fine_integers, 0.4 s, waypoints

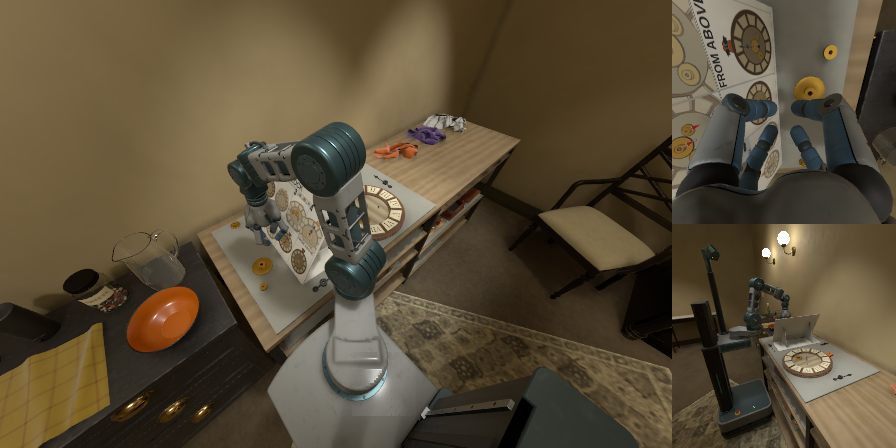R 509 -30 976, 0 0 -100, 76 65 0, 33, tips 0 -26 158, 26 0 158, 0 26 157, -26 0 158. Base. Head -41 48. Camera 0 112 1566, 51 -44 -74, -65 -76 0
50910,-2986,97585,13229,28480,35,3309,0,-2579,15764,2621,0,15780,0,2630,15690,-2562,0,15790,0,0,0,-7084,8382

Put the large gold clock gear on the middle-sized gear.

52125,3191,88924,13229,28480,35,3316,0,-2642,15782,2614,0,15785,0,2622,15694,-2552,0,15793,6,1,2,-7081,8383
